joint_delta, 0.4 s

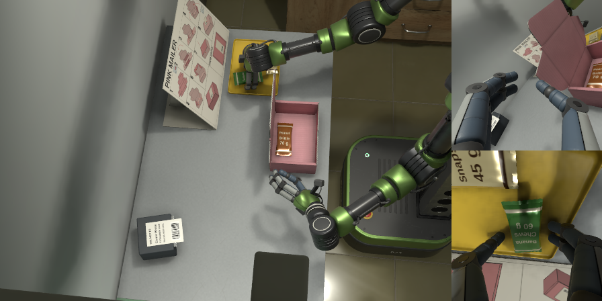R joints -14 29 49 -44 -75 -76, 661 -160 23, 15 1 -99, -23 97 -3, 71, tips 0 -45 145, 12 42 146, -12 43 146. L joints 40 3 90 61 -110 -46, 523 292 207, 75 -66 -2, -47 -52 -71, 29, tips 0 24 145, 12 -23 147, -12 -22 146. Torso joints 697. Base. Camera 518 962 1831, 10 -41 -91, -99 -10 -6

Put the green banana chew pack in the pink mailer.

R499503490498501508490t500509500i500492501m500491500 L499501499500500501501t500500500i500500500m500500500
